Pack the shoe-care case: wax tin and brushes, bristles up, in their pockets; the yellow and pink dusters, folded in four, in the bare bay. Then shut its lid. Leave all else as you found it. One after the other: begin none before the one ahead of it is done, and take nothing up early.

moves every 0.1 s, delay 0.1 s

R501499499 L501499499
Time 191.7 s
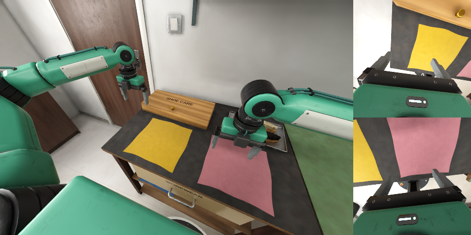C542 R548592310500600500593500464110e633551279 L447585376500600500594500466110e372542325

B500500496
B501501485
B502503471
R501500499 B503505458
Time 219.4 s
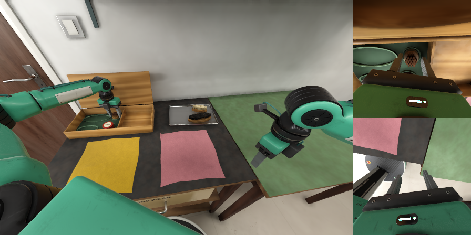C542 R570592301500600500588500547060e648557258 L401625394500600500600500491051e360556312

hold
L500477499
L502455499501500500514
L510452498501501500500
L520462498500504501500
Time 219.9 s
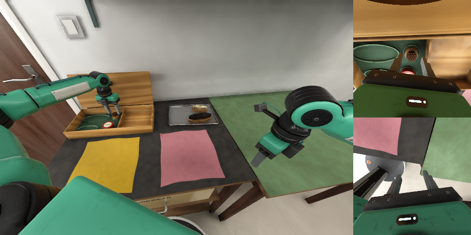C542 R570592301500600500588500547060e648557258 L402613394500600501600500491064e359555312

L534477499499509501500
L545492498499513500500e517491522
L552499497500515500500e519490523
L553499497501515500500
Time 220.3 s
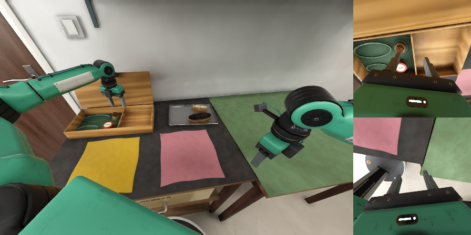C542 R570592301500600500588500547060e648557258 L418606393500600500597500476065e365551319

L552500497500514500500
L553500497500515500500
L553500497500515500500e528495526
L552500497500514499500e531493526
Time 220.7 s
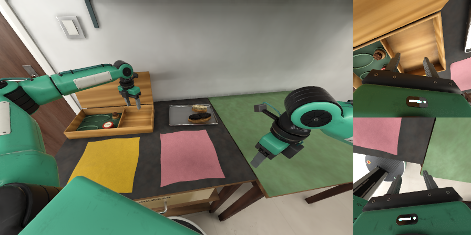C542 R570592301500600500588500547060e648557258 L440606393499600500589501455065e376549330

L553500497500514499500e532494525
L552500497500514500500e533497524
L552500497500514500500e535497523
L552500497500514500500e539497523
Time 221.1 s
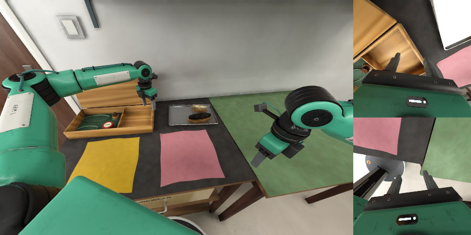C542 R570592301500600500588500547060e648557258 L463607392499600500577500437065e390547340

L552500497500515500500e540497521
L552500497501515499500e540498519
L552500497501514499500e543500518
L552500497500514500500e545500516
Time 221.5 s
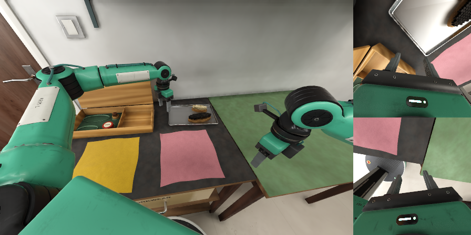C542 R570592301500600500588500547060e648557257 L486607391500600500562500421065e407546349

L552500497500514500500e546501514
L552500498500514499500e547502512
L551500498500514499500e547501509
L550500497501514500500
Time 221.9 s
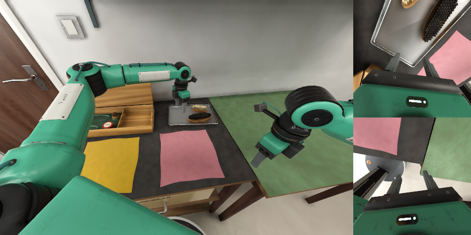C542 R570592301500600500588500547060e648557257 L509607391500600499543499410065e427545354

L549502497501515500500
L545506497501515500500
L532510498500510499500
L518513499
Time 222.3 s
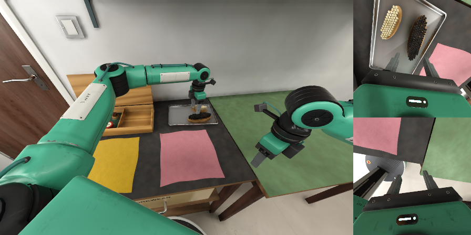C542 R570592301500600500588500547060e648557258 L529609390499600500523500403065e445548355

L507510500
L501504499501500500500
L499501499
hold
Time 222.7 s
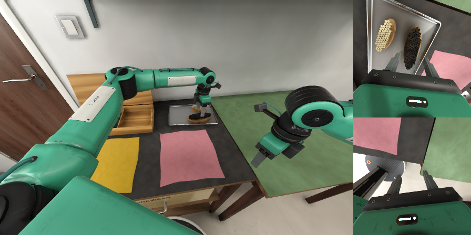C542 R570592301500600500588500547060e648557257 L532613390500600500521500402065e447550355

hold
hold
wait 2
L497499499
hold
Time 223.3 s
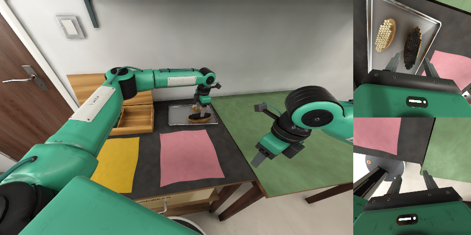C542 R570592301500600500588500547060e648557257 L532613390500600500521500402065e447550355

hold
hold
L500515500500501500500e504506500
L500530500500502500500e507514501
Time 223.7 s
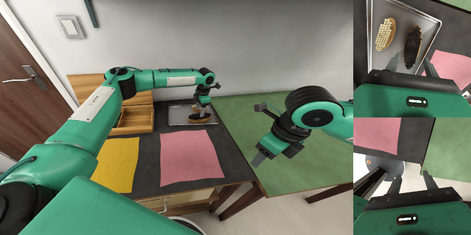C542 R570592301500600500588500547060e648557258 L532616391500600500521500402065e447551356

L500529500500502500500
L500519500
L500510499
hold
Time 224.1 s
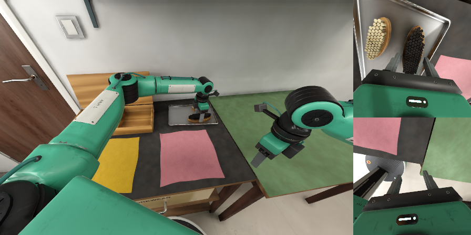C542 R570592301500600500588500547060e648557257 L532626390500600500519500402065e448556356

L499500499
L499500499500500500479
hold
hold
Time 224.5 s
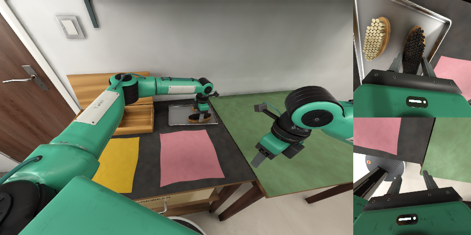C542 R570592301500600500588500547060e648557257 L532626390500600500519500402053e448556356

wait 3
L499476500
L496455500e497479499
L483450499e485475499
L468460498500501500500e472481499
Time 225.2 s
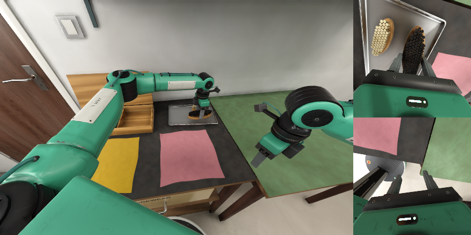C542 R570592301500600500588500547060e648557257 L531614390500600500519500402053e444548355

L456477500e461490498
L448491500e453498496
L444497500499501500500e451501494
L444498500e452500491
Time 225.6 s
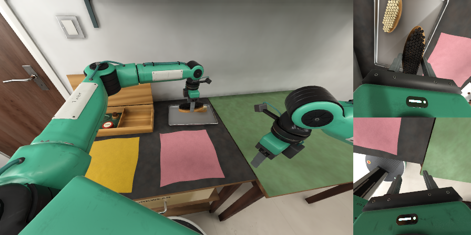C542 R570592301500600500588500547060e648557257 L511605390500600500518500402053e424545353

L445499499500501500500e454501489
L445499499e456502487
L446499500e458503485
L446499500e459504483
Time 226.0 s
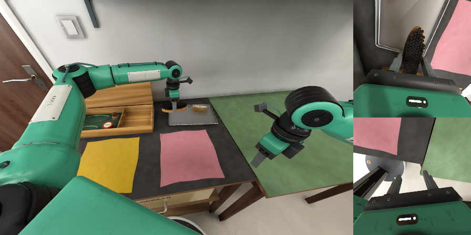C542 R570592301500600500588500547060e648557257 L487605390500600500517500401053e403546347

L446499499500501500500e460505481
L445499499e463505480
L445498500e464505478
L446498499500501501500e466506477
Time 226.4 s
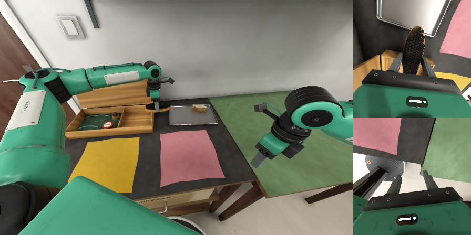C542 R570592301500600500588500547060e648557257 L464606390501600500516500401053e385548337

L447499499e470504477
L447499499
L446498499
L446498499500501500500
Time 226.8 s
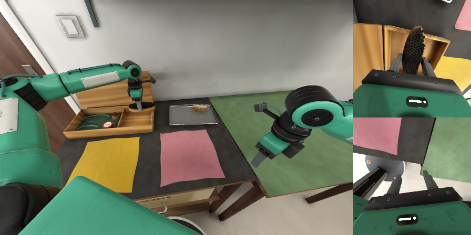C542 R570592301500600500588500547060e648557258 L440605390500600500515500401053e371550326

L445499500
L445499500
L447498499e482503477
L446498499500501500500e484502478
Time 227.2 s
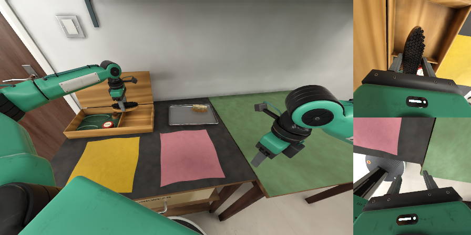C542 R570592301500600500588500547060e648557258 L416605390500600500514500401053e361553314

L446498499
L446499499500501501500
L447498500
L447500499
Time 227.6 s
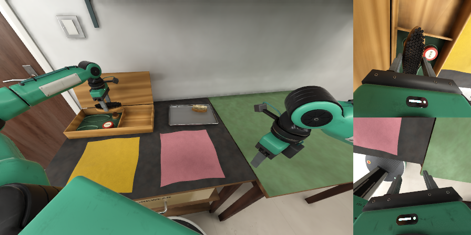C542 R570592301500600500588500547060e649557258 L392606390500600499513499401053e355556305

L449508499501501500500
L456516499
L472521499
L488520499
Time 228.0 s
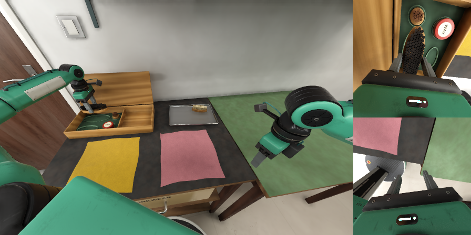C542 R570592301500600500588500547060e649557258 L372611390501600500512500401053e352558300

L497513499
L500505499
hold
hold
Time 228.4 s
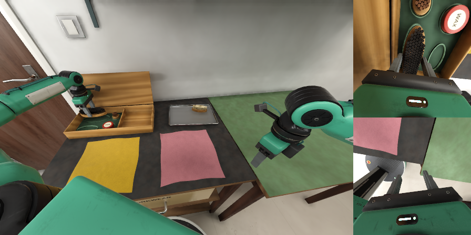C542 R570592301500600500588500547060e649557258 L370616390500600500512500401053e352558299

hold
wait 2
L503498499
hold
hold
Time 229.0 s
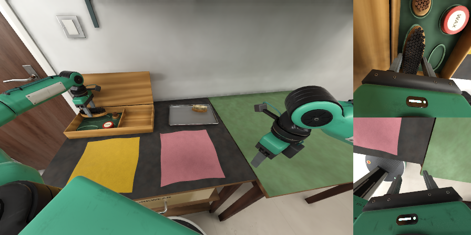C542 R570592301500600500588500547060e649557258 L371616390500600500511500401053e352558300

hold
L500508498500499500500
L500518497
L500519498
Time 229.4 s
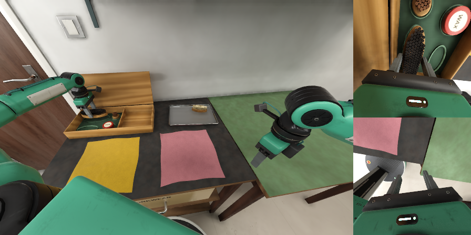C542 R570592301500600500588500547060e648557258 L370620390500600500512500401053e352558300

L500514498
L501508499
L501504498500500500510
L501503498
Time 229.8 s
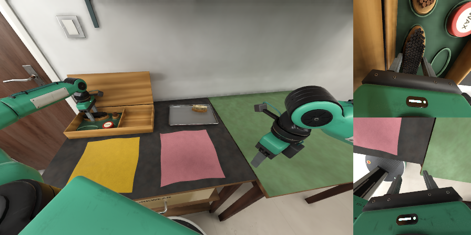C542 R570592301500600500588500547060e648557258 L370625390500600500513500401054e352559300

hold
hold
hold
hold
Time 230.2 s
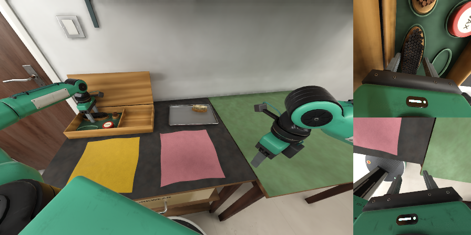C542 R570592301500600500588500547060e649557258 L370626390500600500512500401063e353559300

L501474499
L503452499500500500493
L513451500
L527463501500501501500
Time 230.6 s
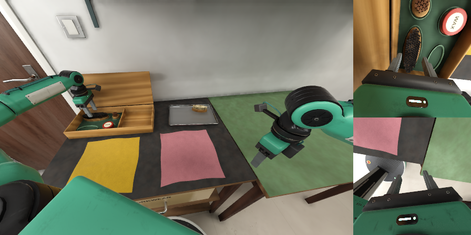C542 R570592301500600500588500547060e649557258 L373611390500600500513500401056e353558300

L542479503
L551492504500502500500e512492519
L556499504e514491522
L557500504500502500500e516492525
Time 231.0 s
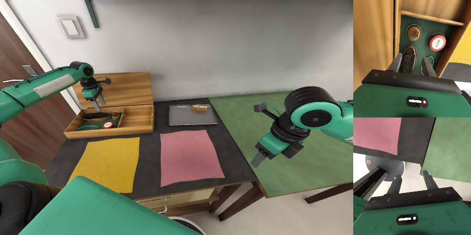C542 R570593301500600500588500547060e649557258 L393606392500600500510500401056e357555308

L555500503500502500500
L556499504500502499500
L556499504500502499500
L555499504500502500500
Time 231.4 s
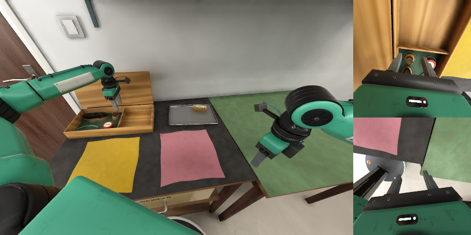C542 R570592301500600500588500547060e648557258 L417606395500600500507500400056e365552319

L556500503500502500500e527491529
L557500503500502500500
L555499504500502500500
L555499504500502499500
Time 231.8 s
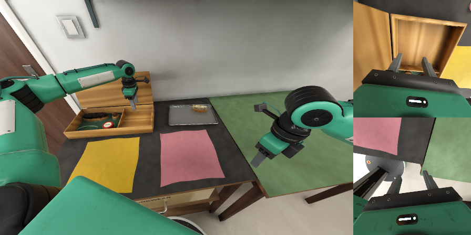C542 R570592301500600500588500547060e648557258 L442607397499600500504500400056e377550332

L555499504500502499500
L554500504500502500500e539494526
L555499505501502500500
L555499507501502500500
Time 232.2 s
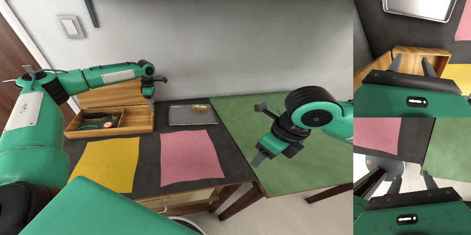C542 R570592301500600500588500547060e648557258 L466607400500600500501500400056e394548343

L554500508500502500500
L554500509500502499500e549499520
L555500509501502499500e550499517
L554499510501502500500e554501515
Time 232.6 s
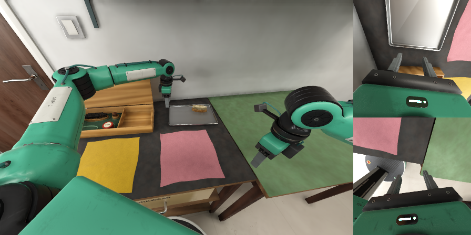C542 R570592301500600500588500547060e648557257 L490608404500600500498500400056e414547351

L554499510501502500500e556501512
L554499511501502500500
L554499511501502500500
L553500511500502499500
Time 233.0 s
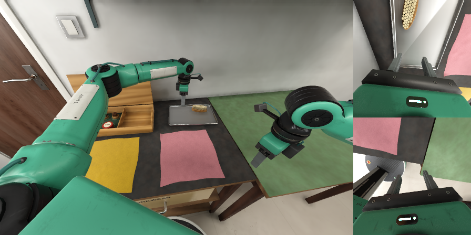C542 R570592301500600500588500547060e648557257 L514607409499600500495500400056e439548355

L553502511500502499500
L550505510501502500500
L536510507e553509491
L520513504
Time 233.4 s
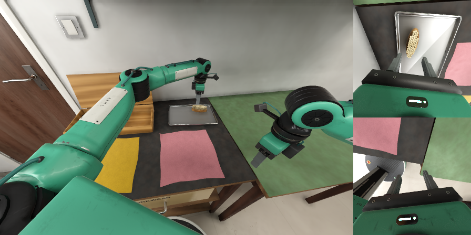C542 R570592301500600500588500547060e647557257 L534610414499600499492499400056e464552353

L507510502
L501505500
L498500500
hold
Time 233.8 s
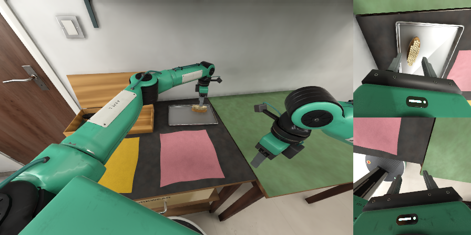C542 R570592301500600500588500547060e648557257 L537614415500600500492500400056e468554352

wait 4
L497499499
L496499498
hold
hold
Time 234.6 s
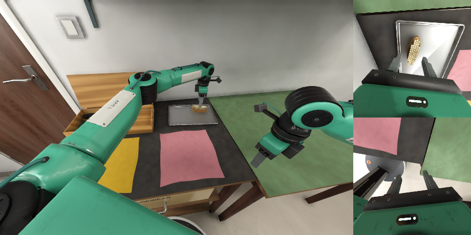C542 R570592301500600500588500547060e648557257 L536614414500600500492500400056e467554352

hold
L499515497500503500506
L499530496500506500500
L499530496500505500500
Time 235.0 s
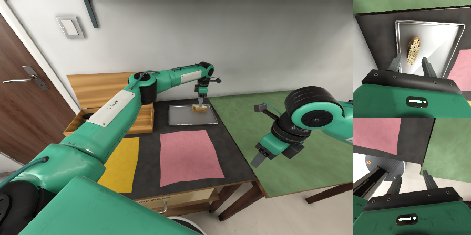C542 R570592301500600500588500547060e648557258 L536618414499600500489500401062e466557353

L499519496500504499500
L499509497
L499503498
hold
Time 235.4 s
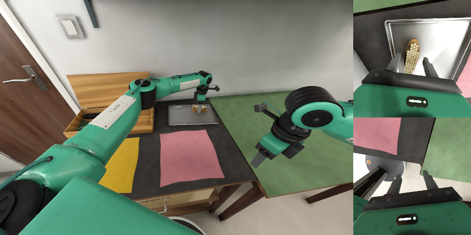C542 R570592301500600500588500547060e648557257 L536626413500600500485500401062e466561353

L499499499500500500468
hold
L499499499
hold
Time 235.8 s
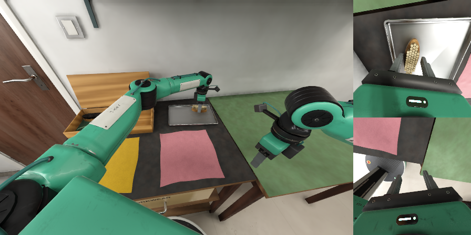C542 R570592301500600500588500547060e648557257 L536626413500600500485500401039e466561353

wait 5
L500500499
hold
hold
hold
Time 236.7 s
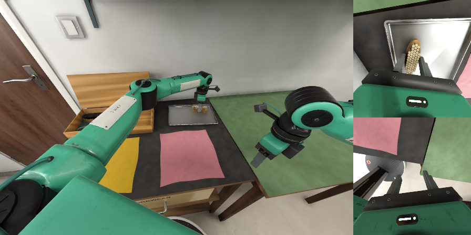C542 R570592301500600500588500547060e648557257 L536626413500600500485500401038e466561353

L498477498
L495455498e496475501
L482450496e480469503
L468461493e466479506
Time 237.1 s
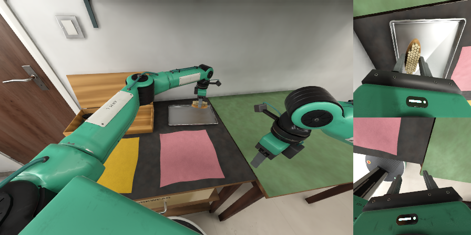C542 R569592301500600500588500547060e647557257 L533612412500600500485500401038e460551354

L456477492e453489506
L449491491e447495504
L446499490e446498501
L445499490e446499497
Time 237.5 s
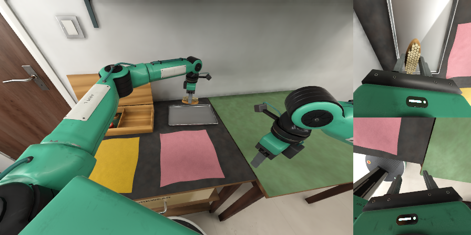C542 R570592301500600500588500547060e648557257 L513606408500600500485500401038e437547355

L445499490e449498494
L445500490
L446500489
L446500488
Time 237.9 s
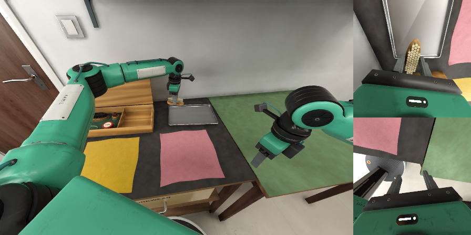C542 R570592301500600500588500547060e648557257 L489606404500600500485501401038e413547351

L447499487500499501500
L447499485500497501500e457501482
L448499484499496500500e458499479
L449499483499496500500
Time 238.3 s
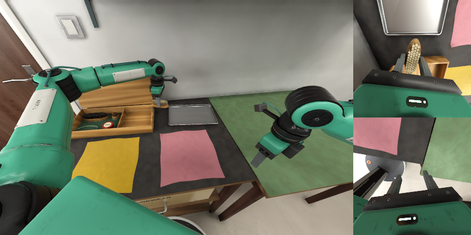C542 R570592301500600500588500547060e648557257 L467606398500600500488500401038e393547342

L449499483500497500500
L449499483500497500500
L448499483499496501500
L449498483499496501500
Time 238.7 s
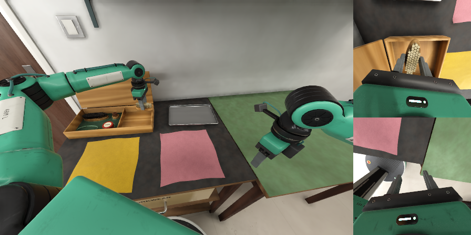C542 R570592301500600500588500547060e648557258 L444606391500600500494500400038e375550330

L450498483500496500500
L450499483500497500500
L449499483500497500500
L449499483500496500500
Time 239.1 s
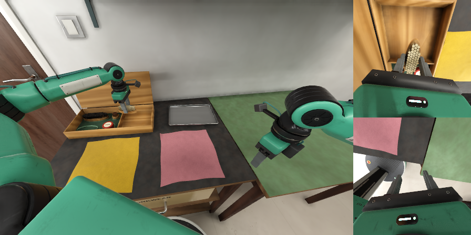C542 R570592301500600500588500547060e648557258 L422606383500600500499500400038e361554314

L450498483500496501500
L449498483500496501500
L450499483500497500500
L450499483500497500500
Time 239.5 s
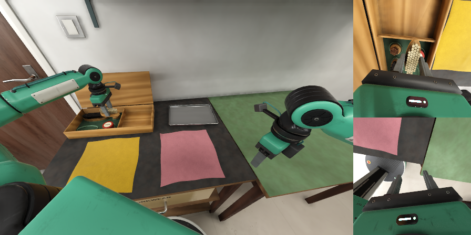C542 R570592301500600500588500547060e648557258 L399606376500600500504500400038e351558298

L450499483500496501500
L450500483500496501500
L453508484500496500500e492509471
L457517486500497500500e494510476
